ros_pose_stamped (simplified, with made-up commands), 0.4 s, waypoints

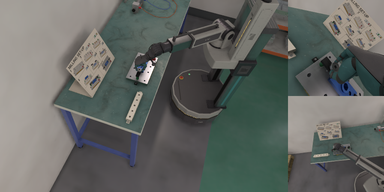R 705 316 93, -2 0 -100, 100 -6 -2, 8, tips 16 28 121, 15 69 123, 7 32 70, -8 29 64, -17 31 57. Base. Camera 788 1432 1415, -7 -55 -83, -100 2 7
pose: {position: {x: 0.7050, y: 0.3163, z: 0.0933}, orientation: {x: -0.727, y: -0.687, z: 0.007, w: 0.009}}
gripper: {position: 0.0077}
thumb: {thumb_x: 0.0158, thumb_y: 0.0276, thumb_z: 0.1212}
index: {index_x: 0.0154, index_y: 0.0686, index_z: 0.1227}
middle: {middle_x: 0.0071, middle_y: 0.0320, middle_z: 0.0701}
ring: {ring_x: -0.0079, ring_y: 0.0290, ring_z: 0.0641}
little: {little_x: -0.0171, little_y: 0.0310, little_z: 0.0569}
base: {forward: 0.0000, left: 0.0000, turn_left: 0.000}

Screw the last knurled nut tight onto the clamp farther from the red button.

pose: {position: {x: 0.7058, y: 0.3142, z: 0.0918}, orientation: {x: -0.951, y: -0.310, z: 0.007, w: 0.010}}
gripper: {position: 0.0000}
thumb: {thumb_x: 0.0163, thumb_y: 0.0406, thumb_z: 0.1171}
index: {index_x: 0.0179, index_y: 0.0518, index_z: 0.1189}
middle: {middle_x: 0.0070, middle_y: 0.0320, middle_z: 0.0699}
ring: {ring_x: -0.0077, ring_y: 0.0294, ring_z: 0.0622}
little: {little_x: -0.0161, little_y: 0.0311, little_z: 0.0569}
base: {forward: -0.0001, left: 0.0000, turn_left: 0.000}
